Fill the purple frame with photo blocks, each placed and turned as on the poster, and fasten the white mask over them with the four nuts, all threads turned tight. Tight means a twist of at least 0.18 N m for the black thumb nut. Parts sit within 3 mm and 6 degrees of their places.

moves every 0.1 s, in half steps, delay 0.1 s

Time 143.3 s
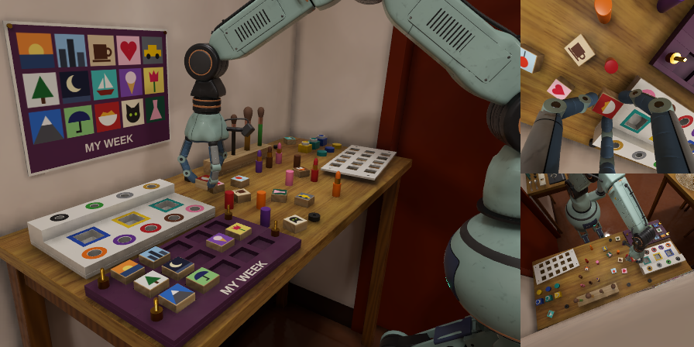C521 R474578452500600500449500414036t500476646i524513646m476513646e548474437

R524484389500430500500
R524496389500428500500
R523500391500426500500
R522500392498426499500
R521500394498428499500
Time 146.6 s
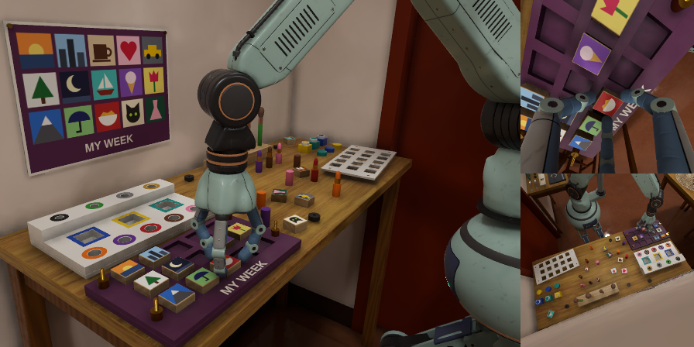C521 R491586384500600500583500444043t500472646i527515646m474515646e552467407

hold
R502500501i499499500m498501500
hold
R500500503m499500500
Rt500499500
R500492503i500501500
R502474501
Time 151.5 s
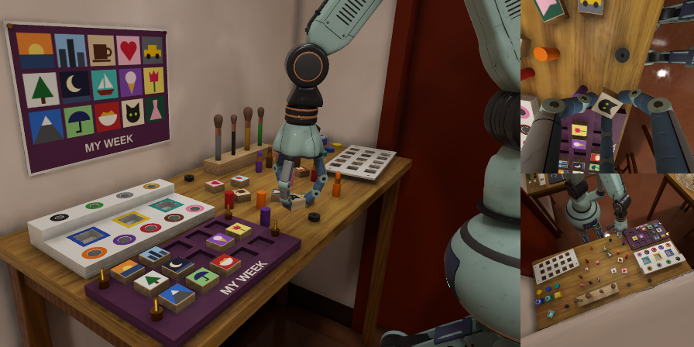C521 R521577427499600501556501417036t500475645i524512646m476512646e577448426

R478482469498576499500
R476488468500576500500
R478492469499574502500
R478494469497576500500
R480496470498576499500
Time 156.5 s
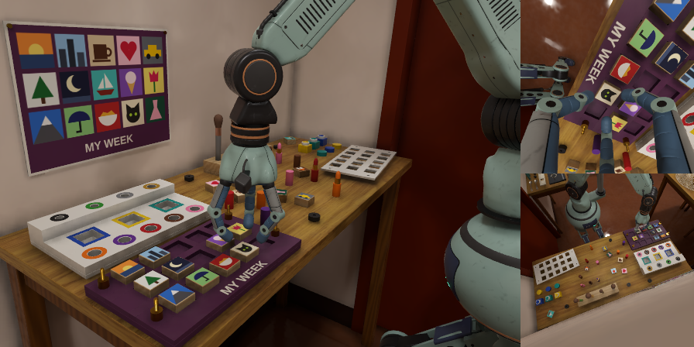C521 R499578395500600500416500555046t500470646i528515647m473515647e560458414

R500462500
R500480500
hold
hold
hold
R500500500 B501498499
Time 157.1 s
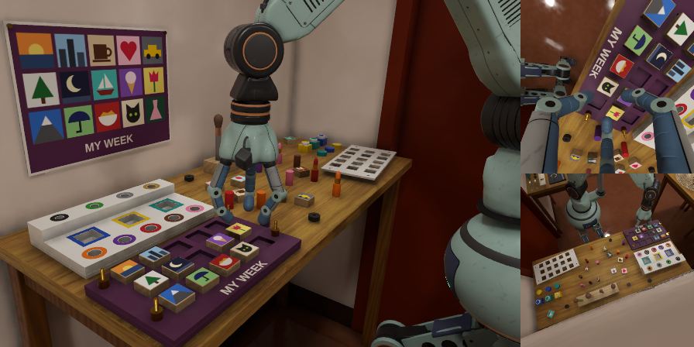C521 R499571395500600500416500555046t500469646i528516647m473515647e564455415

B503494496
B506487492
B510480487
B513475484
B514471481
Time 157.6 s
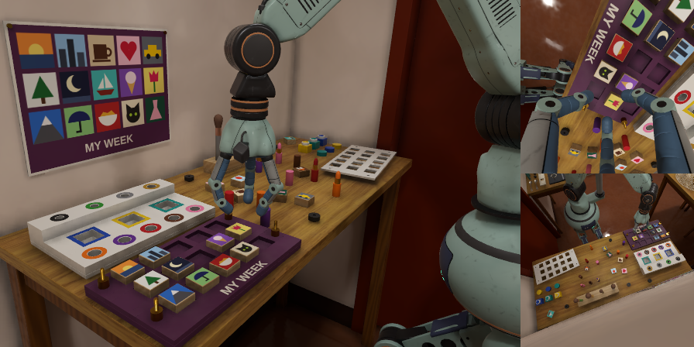C521 R498571405500600500418500557046t500469646i528516647m473515647e564455421

B515467479
B516466478
B516466479
B515468480
B514471481
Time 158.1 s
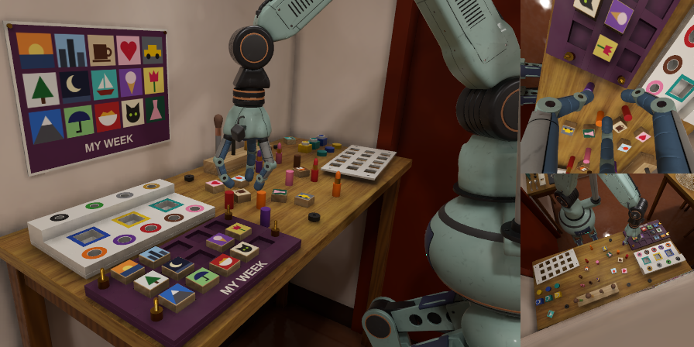C521 R497571435500600500423500564046t500469646i528516647m473515647e564455445

B512476484
B510481487
B506487492
B503494496
hold
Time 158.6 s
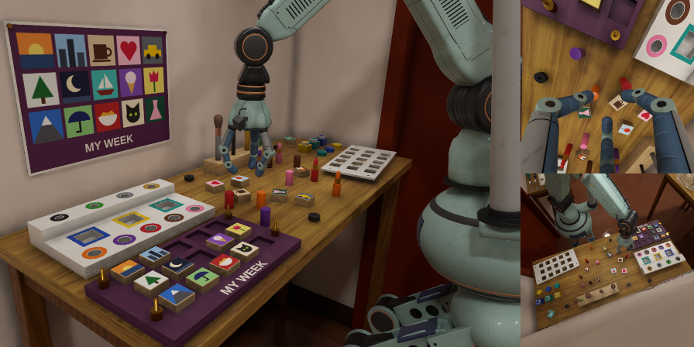C521 R497571453500600500426501567046t500469646i528516647m473515647e565455461

hold
hold
hold
hold
E510500
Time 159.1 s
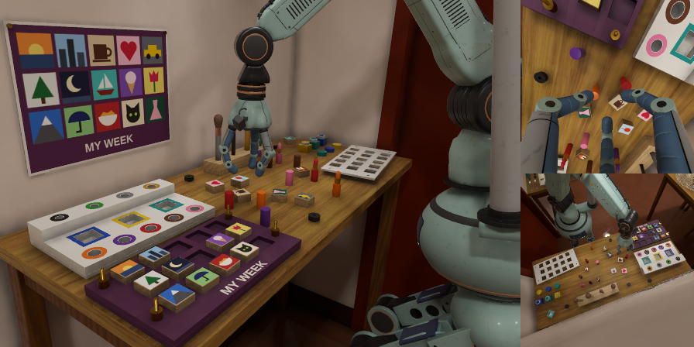C521 R497571452500600500426500567046t500469646i528516647m473515647e565455461

E531500
E549500
E550500
E534500
hold
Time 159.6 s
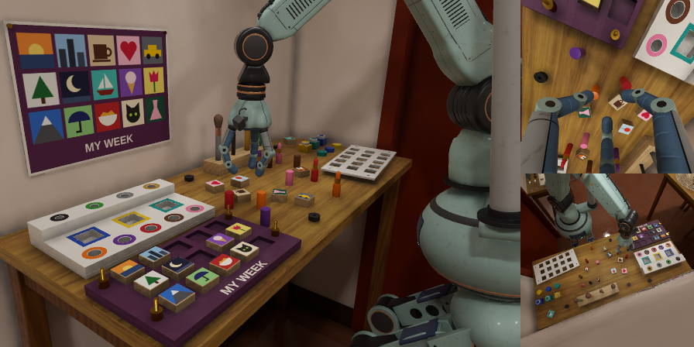C521 R497571452500600500426500567046t500469646i528516647m473515647e565455461

hold
hold
hold
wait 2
R500472500
R502444507
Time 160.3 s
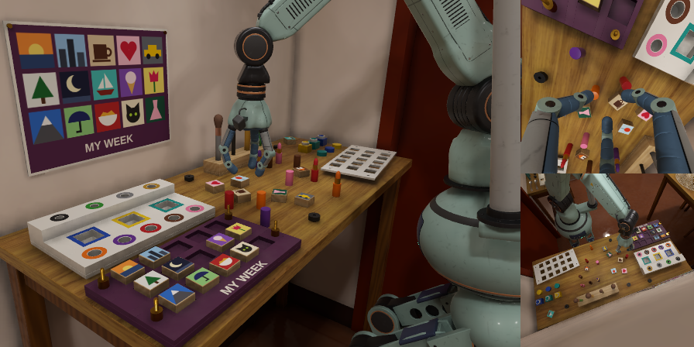C521 R497571452500600500426500567046t500469646i528516647m473515647e565455461

R509428533500502500500
R516428565500506500500
R523454594500508500500
R527484611500508500500
R528498620501510498500
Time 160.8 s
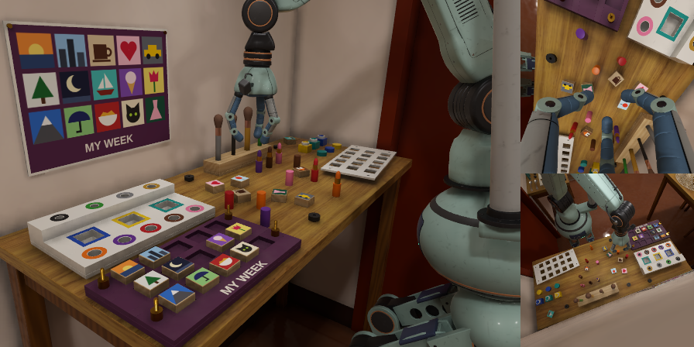C521 R500555466500600499429500570046t500469646i528516647m473515647e576449466

R527500618501510498500
R529500618501510498500
R529500618503510500500
R530500621503510500500
R528500620503510500500
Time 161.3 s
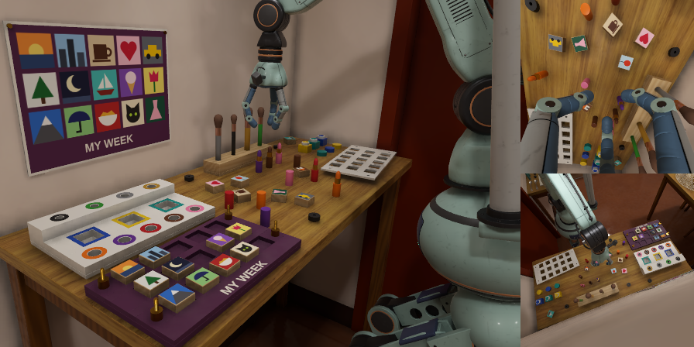C521 R508555498500600499436501576046t500469646i528516647m473516647e579449474

R528500620503512500500
R529502618501512498500
R529500618501510498500
R528500620502510501500
R529502618502512501500
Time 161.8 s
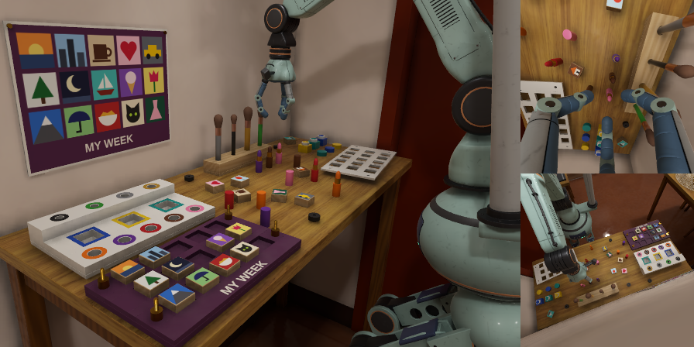C521 R515555531500600499444501583046t500469646i528516647m473516647e577454486

R531502616501512498500
R529500618501510498500
R529500618503510500500
R529500618503510500500
R528500617503510500500
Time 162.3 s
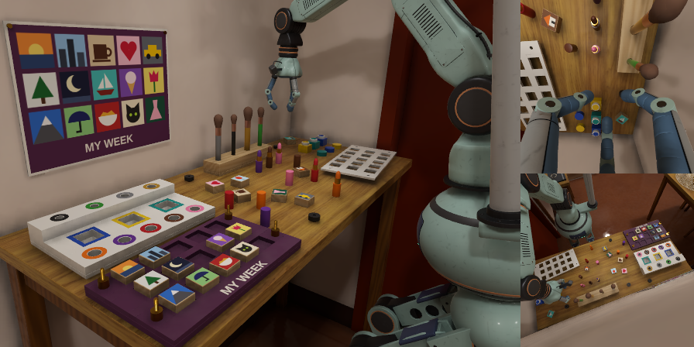C521 R522555564500600499453501588046t500469646i528516647m473516647e575464502

R528502617503510500500
R528510614502510501500
R525538599500510500500
R520568579501508498500
R510590547503506500500
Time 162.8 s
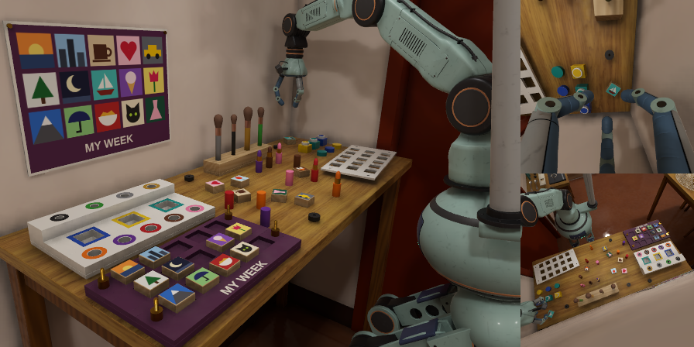C521 R529558595500600499461501592046t500469646i528516647m473516647e574484522

R502596517502504501500
R499580502
R500558500
R500528500
R498510499
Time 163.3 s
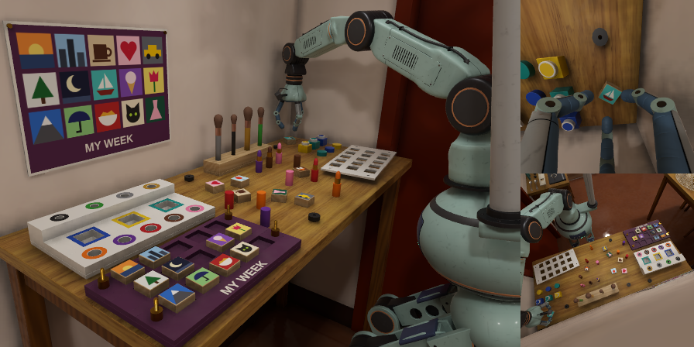C521 R531580601500600499464501593046t500469646i528516647m473516647e573497529

hold
R500500500
R500502500t500498501i501501500m499501500
R500512503503502500500
R501522506t500499500
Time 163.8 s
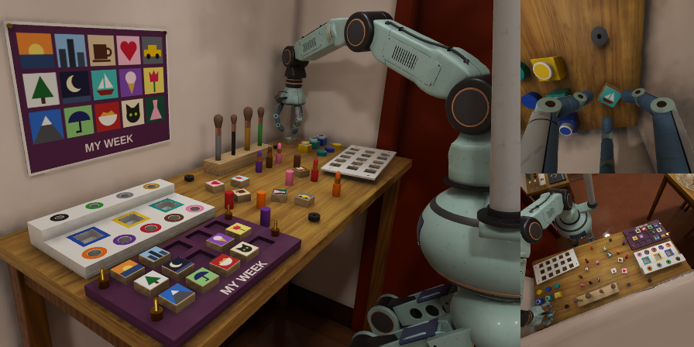C521 R530582601500600500464500593047t500468647i528516647m472516647e573497529

R499526507
R501526508500498500500
R501522506
R500520500
R500514500
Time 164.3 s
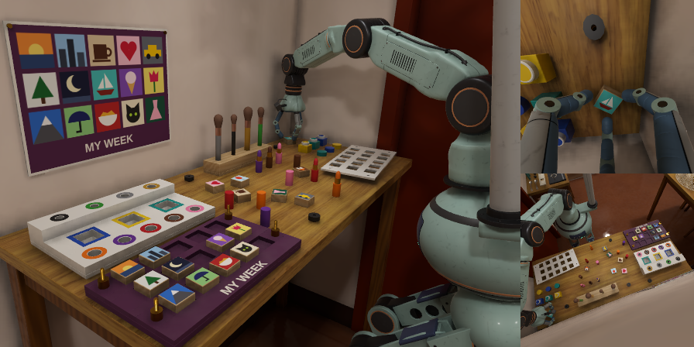C521 R531588603500600500464500593049t500468646i529516647m472516647e572501530

R500510500
R500506500
hold
hold
Rt500505500i495497500m506497500
Rt500501500i498499499m502499499
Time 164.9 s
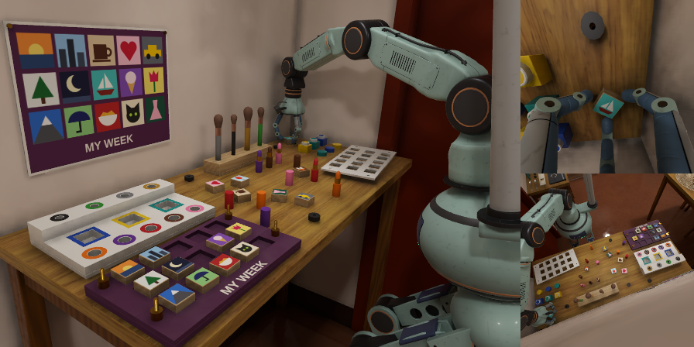C521 R530590602500600500464500593049t500468646i528516647m472516647e572502530

Rt500504499i494496498m507496498
Rt500504500i496498500m505497500
Ri501501500m499500500
Rt500503501i501502501
Rt500504501
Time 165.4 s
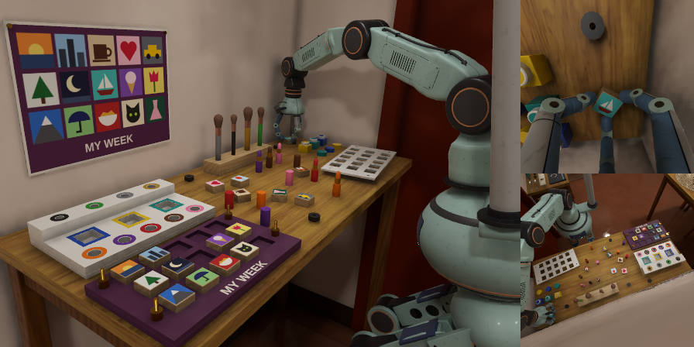C521 R530590602500600500464500593040t500474646i526514647m475514647e572502530

Rt500499500i499500500m502500500
Rt500503498i494496498m507497498
Rt500503500i496497500m504498500
Rt500501500i499499500m501500500
Rt500503499i495498498m504498498
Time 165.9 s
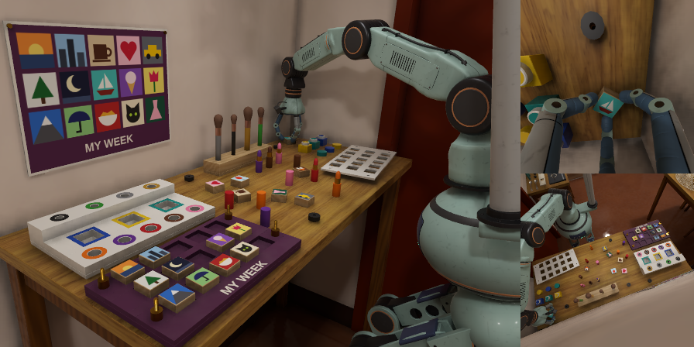C521 R530590602500600500464500593037t500476646i525514647m476513646e572502530

R500498500t500504498i493497497m506497497
R500488500t500505498i492497497m507496497
R500476497i493497498m507497498
R501462493
R500450487
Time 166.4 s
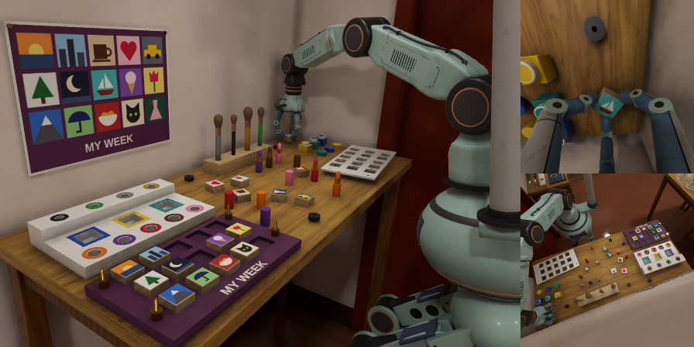C521 R531587602500600500464500593036t500477646i525514646m476513646e572501530

R498444480
R496442471497502500500
R494450438497506500500
R490460403500510500500
R486474382500512500500
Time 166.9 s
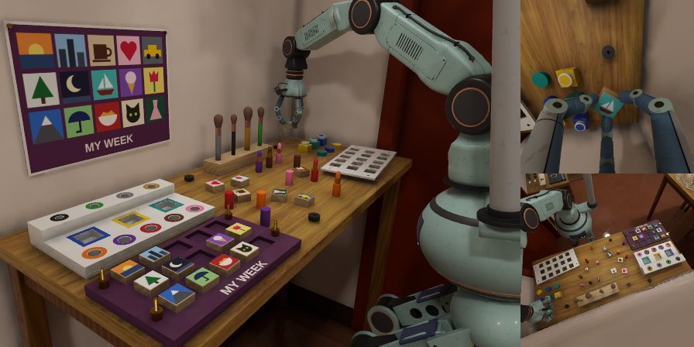C521 R530573591500600500467500594035t500477646i525514646m477513646e573486523

R487488378498514499500
R487498378498514499500
R484500378497514500500
R483500377497516500500
R483500377497516500500
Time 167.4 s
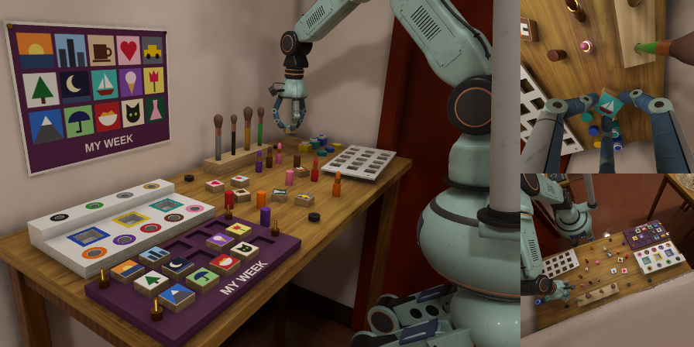C521 R527570557500600500480500598035t500477646i525514646m477513646e575464502

R482500378498516499500
R479500378498516499500
R476500379499516502500
R475500380499518502500i492498498m507498498
R473500379497518500500
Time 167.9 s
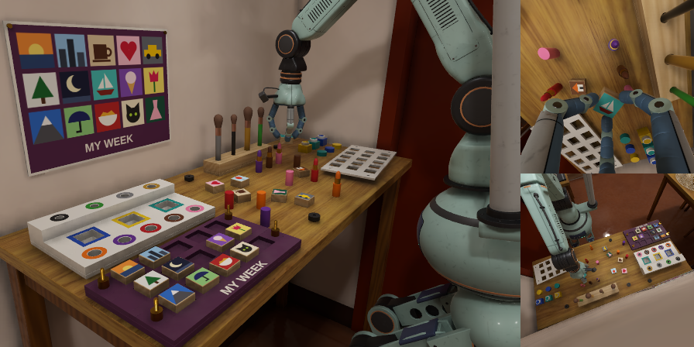C521 R522570523500600501496499600035t500477646i525514646m477513646e577454486

R473500379497518500500
R470500379497518500500
R469500381497518500500
R466500378497518500500
R466500381497518500500
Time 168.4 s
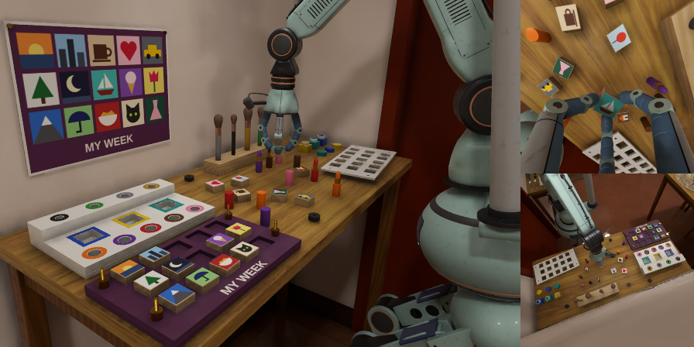C521 R515570489500600501513499599035t500478646i524514646m477513646e578450474

R465502383497518500500
R462502380499518502500
R460500379499518502500
R461500382497516500500i493497498m508499498
R459500383497516500500
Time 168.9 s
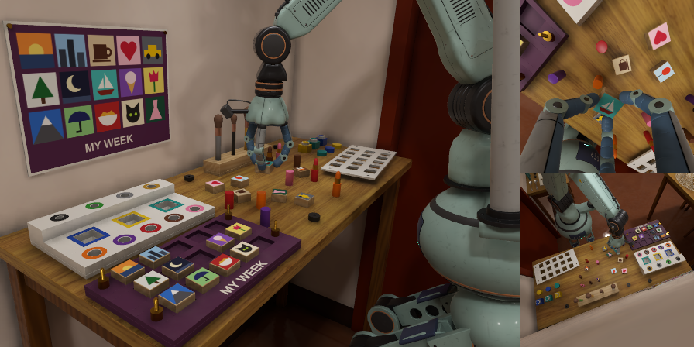C521 R505570456500600501529499596035t500478646i524514646m477513646e572451464

R458500385497516500500
R455500385497516500500
R454500384497516500500
R452500385499516502500
R454502386499516502500
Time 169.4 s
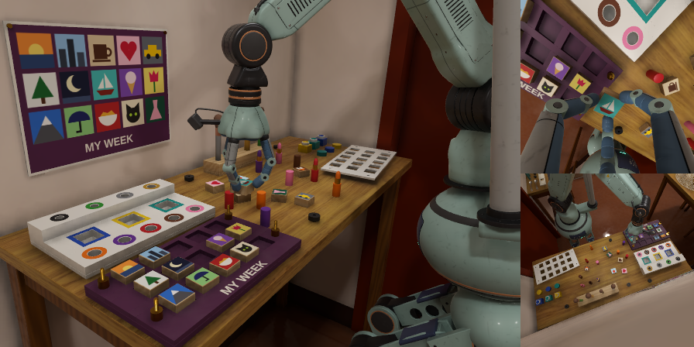C521 R494570424500600500544500590035t500478646i525514647m477514646e562458451

R453506388497514500500
R451514389497512500500
R457532402500512500500
R466550419500510500500
R478556451499506502500
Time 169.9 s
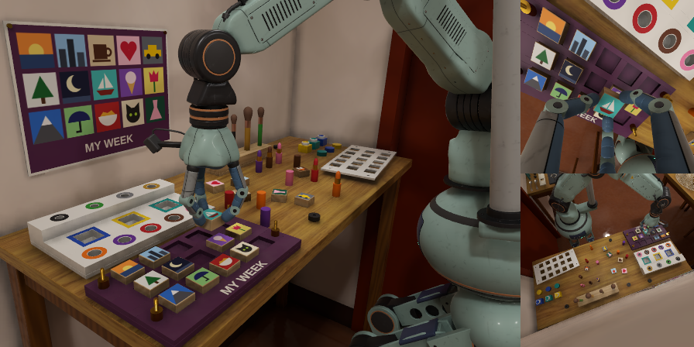C521 R482575395501600501555499584035t500478646i525514647m477514646e550472435

R491552482
R498530499
R499510502
R500500500
hold
hold
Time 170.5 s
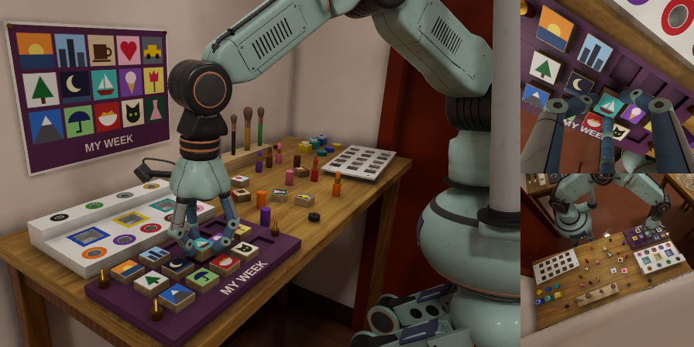C521 R480584391500600500556500583035t500478646i525514647m477514646e546480429

R499502502i492498497m507497498
R499504502
R499506502
R500506500
R500506500
R500506500
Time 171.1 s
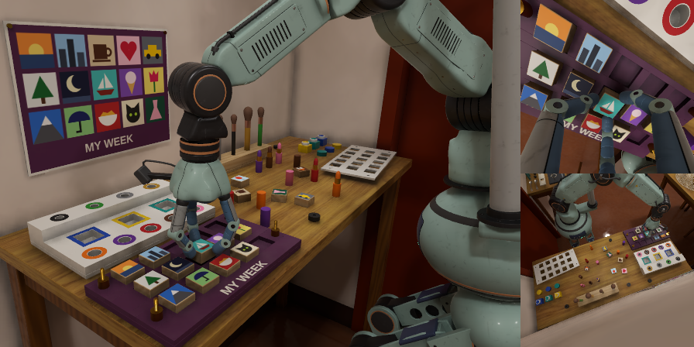C521 R480585391500600500556500583035t500478646i524515646m477514646e545480429

hold
R500502500
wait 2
Rt500502500i494498499m506498499
Rt500501500i498499500m502499500
Rt500499500i501501500m499501500
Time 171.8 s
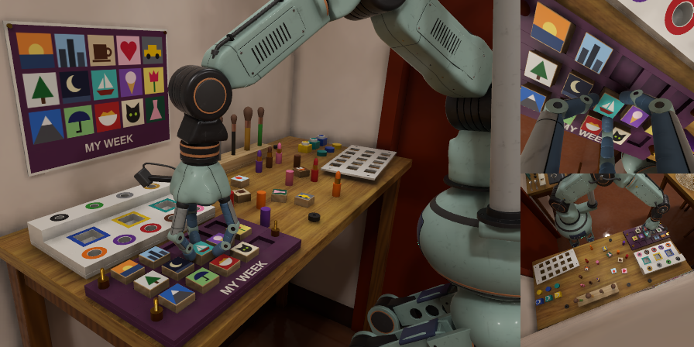C521 R480586391500600500556500583036t500478646i524515646m476514646e545481429

Rt500497500i503502500m497502500
Rt500495500i504502500m496502500
hold
Ri500500499m498501500
Ri498499500m498501500
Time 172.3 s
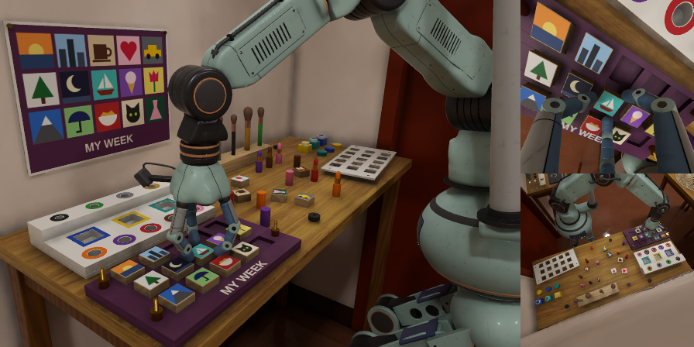C521 R480586391500600500556500583043t500474646i528517647m474515647e545481429

Rm497502500
R500500503
R501500506i499500500
R501500506m497501500
R501498506
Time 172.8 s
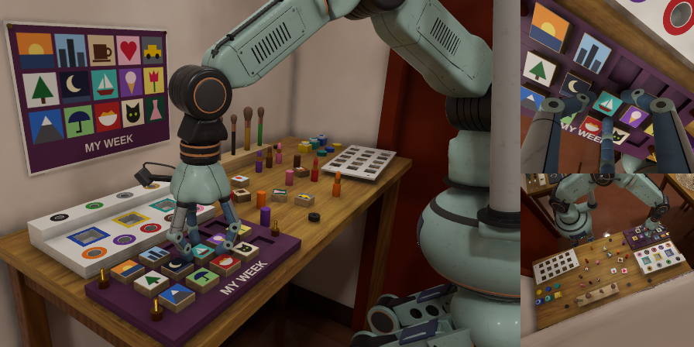C521 R480586391500600500556500583044t500473646i526516647m473517646e545480430

R499482504
R501466508500498500500m499500500
R507460532500490500500t500497500m502499500
R513462563500480500500t500496500i501500500
R517472589500466500500
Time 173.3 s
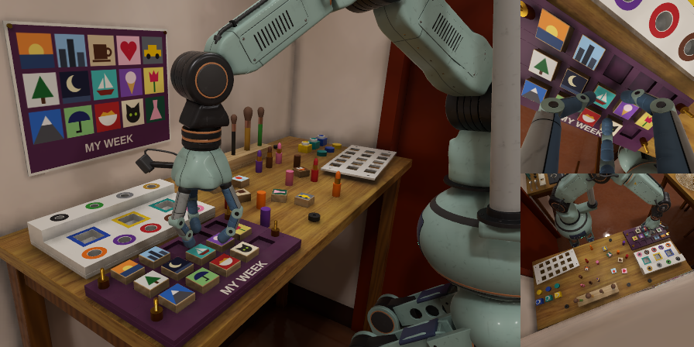C521 R481580395500600500553500585045t500472646i526516647m471517646e547476433

R521486606500452500500
R523496613501446498500
R522498614503442500500
R522500614503440500500
R522500614503440500500
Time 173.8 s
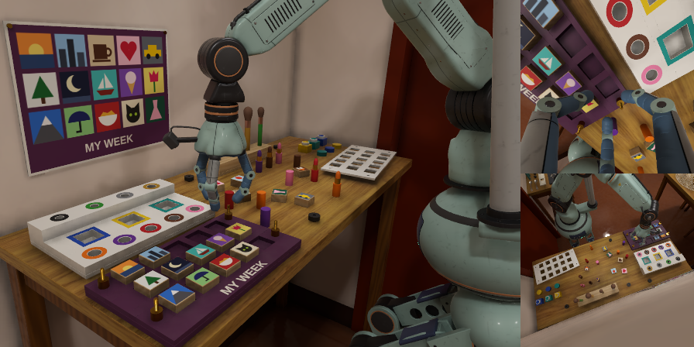C521 R486576423500600500512500599047t500469646i527516647m473516646e554465448

R522500614501440498500
R522502612501444498500
R521506603502452501500
R517512592502460501500
R513522566501472498500
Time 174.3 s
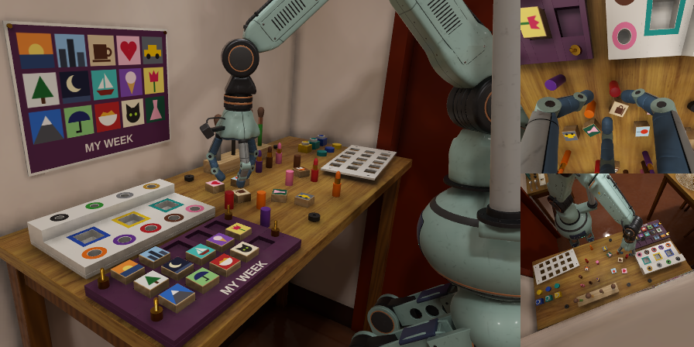C521 R491577454500600499460500592047t500469646i527516647m473516646e559460462

R506528539501484498500
R502518517
R502506504
hold
hold
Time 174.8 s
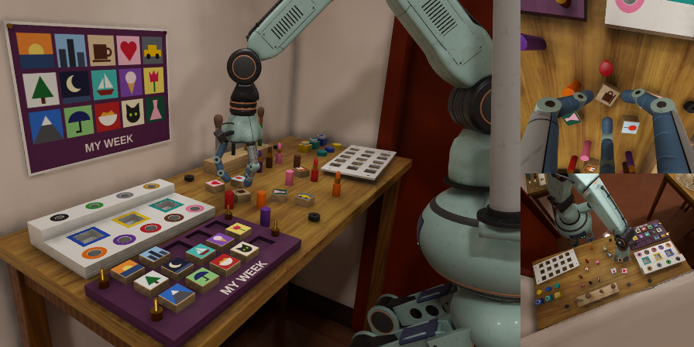C521 R493581464500600500447500585047t500469646i527516647m473516646e558462466

hold
hold
R502510501t500499500i501500500m499500500
R502522501
R502530501500502500500
R502534501
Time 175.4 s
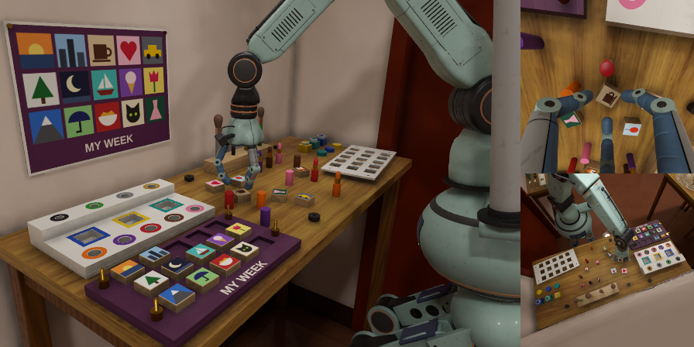C521 R493584464500600500448500585048t500468646i528516647m472516646e557462466

R502530501
R500522500
R500512500
hold
hold
